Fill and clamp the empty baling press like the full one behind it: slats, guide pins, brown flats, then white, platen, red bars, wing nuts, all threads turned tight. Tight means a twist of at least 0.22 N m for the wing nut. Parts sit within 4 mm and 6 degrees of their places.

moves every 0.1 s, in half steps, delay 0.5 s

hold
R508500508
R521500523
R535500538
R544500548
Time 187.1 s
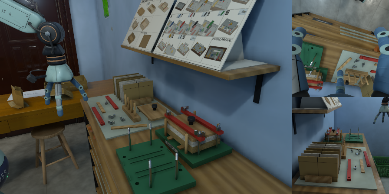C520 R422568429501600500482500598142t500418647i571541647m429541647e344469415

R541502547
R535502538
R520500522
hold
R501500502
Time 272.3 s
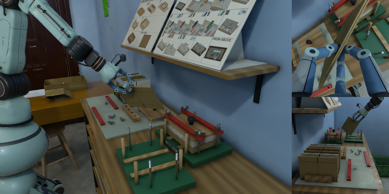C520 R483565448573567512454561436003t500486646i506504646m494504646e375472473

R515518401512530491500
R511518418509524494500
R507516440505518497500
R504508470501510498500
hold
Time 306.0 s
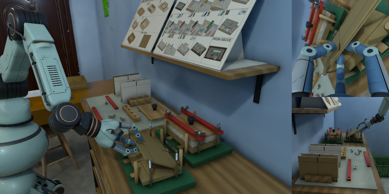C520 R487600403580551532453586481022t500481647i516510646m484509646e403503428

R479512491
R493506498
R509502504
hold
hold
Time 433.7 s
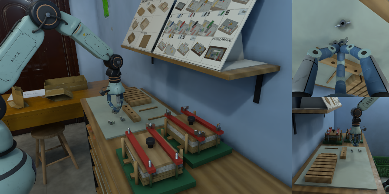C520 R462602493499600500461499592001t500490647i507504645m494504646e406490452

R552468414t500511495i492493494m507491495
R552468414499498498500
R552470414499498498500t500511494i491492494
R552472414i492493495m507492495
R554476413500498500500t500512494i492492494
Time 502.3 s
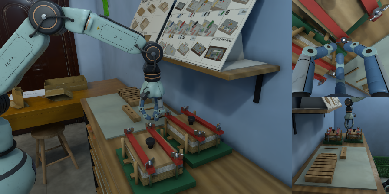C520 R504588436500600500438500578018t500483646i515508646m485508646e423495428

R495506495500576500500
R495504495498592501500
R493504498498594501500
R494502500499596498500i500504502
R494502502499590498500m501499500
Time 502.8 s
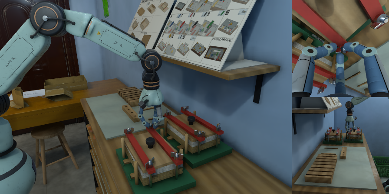C520 R503595434500600500448500585017t500483646i515507646m485508646e424496427

R496502501500556500500i500505502
hold
Ri500506501
hold
R501502502498506501500i499507500
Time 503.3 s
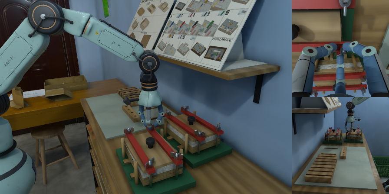C520 R501595433500600500536500593018t500483646i515506646m484509647e423494427

R499502502498536501500m502498499
R497500503500566500500
R497500505500580500500i498507501
R497500505500578500500
R499500504500550500500i498508501
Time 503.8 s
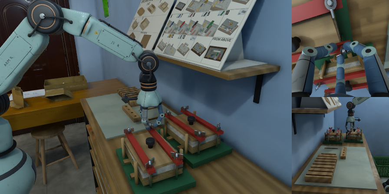C520 R501595433500600500544500590019t500483646i516507647m485509647e423494427

R502502501500518500500
Ri498508501m503496498
Ri497509501
R502500501500506500500m503496498
R501500504499534498500
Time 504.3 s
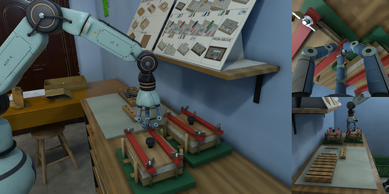C520 R499595434500600500586500552019t500483646i515507647m484510647e422494428

R499502504498564499500i497510500
R500500506498578501500m504496498
R502500506500576500500
R503500503500548500500m504494498
R502500501500518500500i496511500
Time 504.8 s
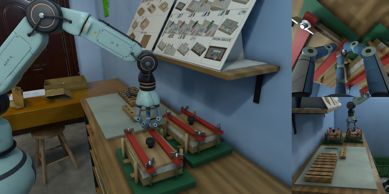C520 R499595434500600500594500535019t500483646i515507647m484510647e422494428

Rm505493497
Ri496512500
R504500499500506500500m505492497
R504500501500528500500
R503500503500550500500i496513500m506491496
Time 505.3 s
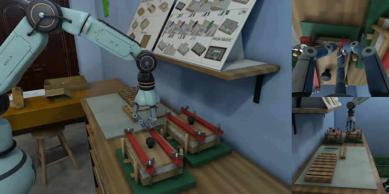C520 R499595435500600500600500493020t500483646i515507646m484511647e422494428

R503500503500562500500
R505500503500560500500
R504500501500540500500i495514501m507490496
Rm507489496
Ri495516500m508488495
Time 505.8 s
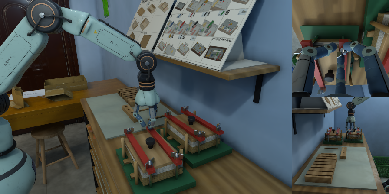C520 R499595436500600500595500469020t500483646i515507646m484511647e422494428

Ri495516500m508487495
R503502497500510500500i495517500
R504500501500548500500m509486494
R505500503500582500500i495518500m509486494
R504502501500562500500m509485493
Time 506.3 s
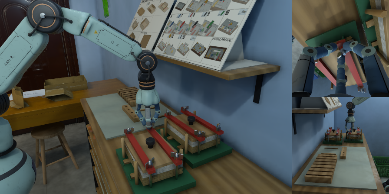C520 R499595437500600500586500449020t500483646i515506647m483512648e422494429

Ri494519500m509484493
Rm510483493
Ri494520500m510482492
R501500498502510499500i494521500
R504500499500542500500m511481491
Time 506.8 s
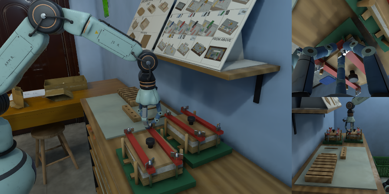C520 R500595437500600500559500419020t500483646i516506646m483513648e423494429

R506502498500568500500i493522499m511480491
R504502499500552500500
R501500498i493523499m512479490
R501500498502508499500m512478490
Ri492524499
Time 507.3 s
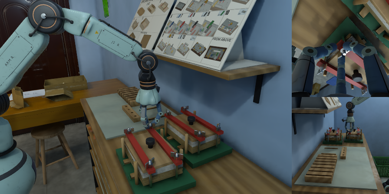C520 R500595438500600500543500410020t500483646i516506647m484512648e423494429

Rm513477489
R501500498500506500500i492525499m513476488
R501500498500516500500
R501500498500526500500i492526499m513475488
R501500498501530498500m514475487
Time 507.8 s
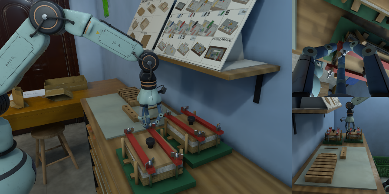C520 R501595438500600500529500404020t500483646i516506646m484513648e423495429

R501500498501530498500i491527499m514474487
R501500498500522500500
Rm514472486
Rm515471485
R499500498502506499500i491530498
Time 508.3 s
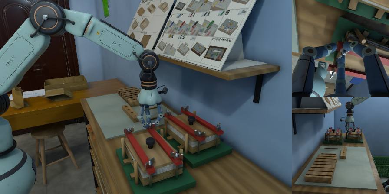C520 R501595438500600500514500401020t500483646i516505646m484513648e423495429

Ri491531498m515470484
R499500498502502499500t500496500i495534498m512471485
R498500499502478499500i495535498m511471485
R497500497502452499500i495536497m511471484
R497500495502426499500i495536498m510472485
R496496493502410499500i496535498
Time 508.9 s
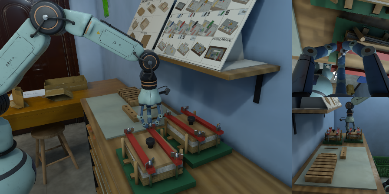C520 R501595438500600499509499400020t500483646i516503646m484513648e423495429

R496486493500412500500i497532498m510477486
R497472490500424500500t500504500i497512501m506492496
R507458480501436502500i498493500m503508502
R515454471501446502500t500506498i498475498m504514504
R523462461501444502500t500506497i495480496m505508502
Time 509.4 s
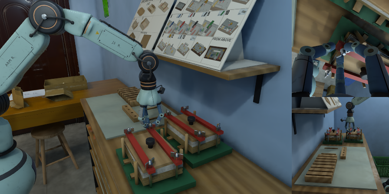C520 R500596437500600500553500415022t500479646i515512645m483505645e422494429

R525474454501436502500t500500501i499492500m498507503
R526484450500432500500t500504499i496495498m504500499
R526488450500432500500t500497502i502500502m495504503
R526492452501432502500
R526496452501430502500
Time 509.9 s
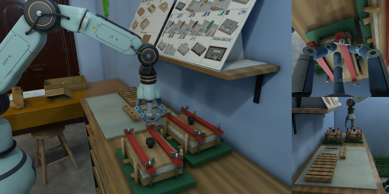C520 R502586431500600500596500471013t500486645i514511645m490504643e421493426

R524500450500432500500m498501501
R524500450502432499500
R524500450500432500500
R526502452500430500500
R524504452500430500500
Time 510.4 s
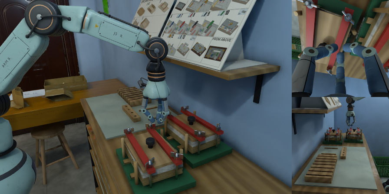C520 R509582418499600500596501529016t500484646i514508646m486508646e427497420

R524504450501432498500
R524506450501430498500
R524510450500432500500
R524514450500432500500
R523518453499434498500
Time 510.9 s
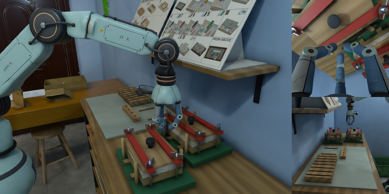C520 R515583405498600500559501581017t500483647i514508646m486508647e432503413

R519518462501444498500
R511514472500462500500
R506508484500480500500
hold
hold
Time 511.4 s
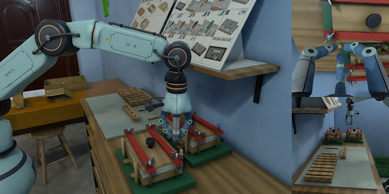C520 R522586390500600500492500600017t500483647i514508646m486508647e438512406

hold
hold
R492510494500480500500
R486522487500464500500
R491532490500472500500
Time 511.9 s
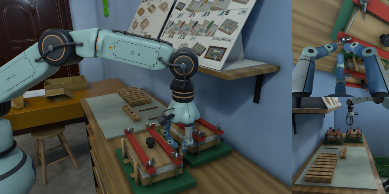C520 R524588386500600500474500597017t500483647i514508646m486508647e440515403

R497534495500494500500
R498524499500532500500
R495508497499566498500
R493500498499582498500
R494500500500586500500i500502501
R494500502498584501500i500504501
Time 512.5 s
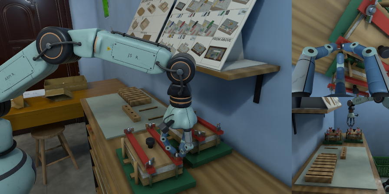C520 R522594384500600500458500591017t500483647i514508646m486508647e439515403

R494500502498578501500i500504501
R496500501500548500500m501498499
R500500500500518500500i499504501
Ri499504501
Ri499505500
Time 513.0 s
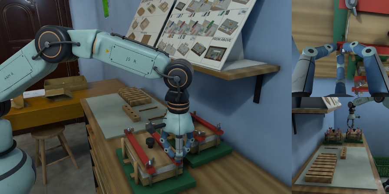C520 R521595383500600500521500598018t500483647i515506646m485510647e438512403

R501500502500506500500m501498499
R497502503500540500500
R495500503500576500500i498505500m501498499
R495500505500592500500
R497500505500588500500m502497500
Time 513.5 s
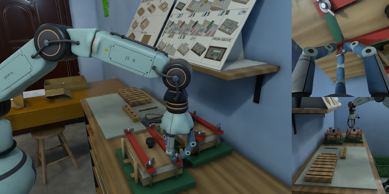C520 R520595383500600500549500587019t500483647i516507647m485509647e438512403

R499500502500556500500
Ri499505501
hold
hold
R499502504500540500500i498505500m502496498
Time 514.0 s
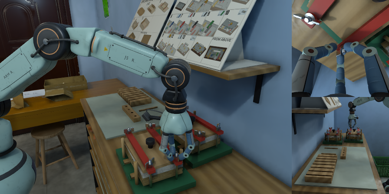C520 R519595384500600500591500542019t500483647i515508646m484509647e437511404

R500502506500580500500
R500500506500594500500m503496498
R500500506500588500500
R501502504500554500500
R501502502500520500500m504493498
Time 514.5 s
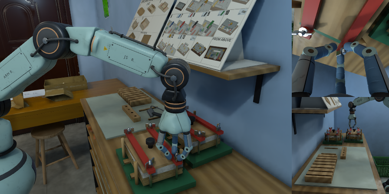C520 R519595385500600500597500523019t500483647i515508647m485509647e437510404

Ri497508501m504492497
Rm504491497
Ri497509501
Rm505490496
Ri497510500m505490496
